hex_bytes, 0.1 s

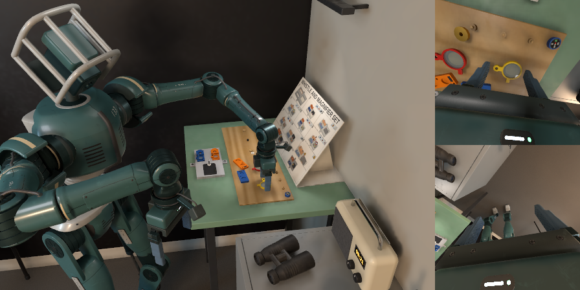R -127 644 609, 0 100 0, -43 0 -90, 110. L 144 873 1111, 0 100 0, 9 0 -100, 73. Base. Camera 904, -2 54 84, 100 4 0

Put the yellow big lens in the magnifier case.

800800800800800800000800800800800800800571800800800
